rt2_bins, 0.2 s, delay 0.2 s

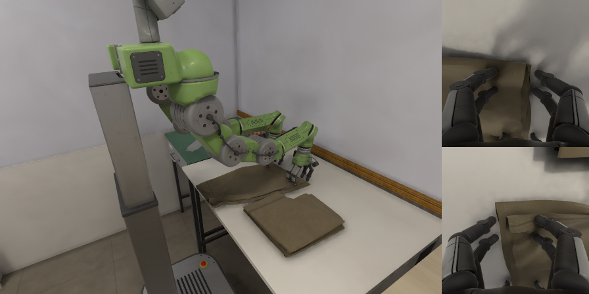R 615 -97 19, -7 0 -100, -100 0 7, 64, tips 18 -40 147, 18 40 147, -18 40 147, -18 -40 147. L 602 96 22, -7 0 -100, 100 0 -7, 63, tips 18 40 147, 18 -40 147, -18 -40 147, -18 40 147. Base. Camera -130 -769 684, 40 80 -44, 88 -47 -6

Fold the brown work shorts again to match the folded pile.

0 128 128 126 128 128 128 125 128 128 128 128 128 128 128 128 128 128 128 128 128 128 127 128 128 128 127 128 128 128 128 128 128 128 128 128 128 128 128 128 128 128
